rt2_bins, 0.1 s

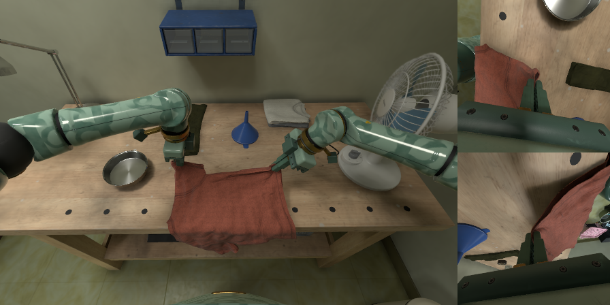R 473 -146 989, 5 49 -87, -100 0 -6, 3. L 477 146 1011, 5 10 -99, 100 0 5, 3. Base. Head 0 50. Camera 109 0 1490, 64 0 -77, 0 -100 0

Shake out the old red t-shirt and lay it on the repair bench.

0 131 127 126 128 128 128 243 133 127 126 128 128 128 241 128 128 128 128 128
